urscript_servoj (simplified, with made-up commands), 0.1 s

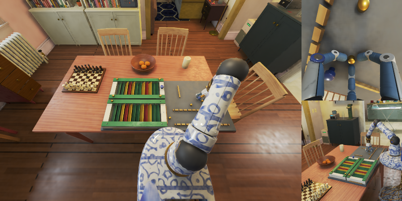R joints 29 53 -5 90 7 37 -38, 490 -280 21, 0 0 -100, 100 -1 0, 27, tips 0 -21 133, 19 11 132, -19 11 133. Torso joints 523. Base. Head 0 57. Camera 10 151 784, 54 0 -84, 0 -100 0
servoj([0.5112, 0.9212, -0.0940, 1.5764, 0.1252, 0.6516, -0.6605])
rq_move(206)
set_thumb([0.000, -0.021, 0.133])
set_index([0.019, 0.011, 0.132])
set_middle([-0.019, 0.011, 0.133])
set_torso([0.523])
set_base([0.000, 0.000, 0.0000])
set_head([-0.0014, 1.0014])

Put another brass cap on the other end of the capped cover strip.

servoj([0.5137, 0.9326, -0.0918, 1.5779, 0.1262, 0.6375, -0.6626])
set_thumb([0.000, -0.022, 0.133])
set_middle([-0.019, 0.011, 0.132])
set_head([-0.0011, 1.0003])
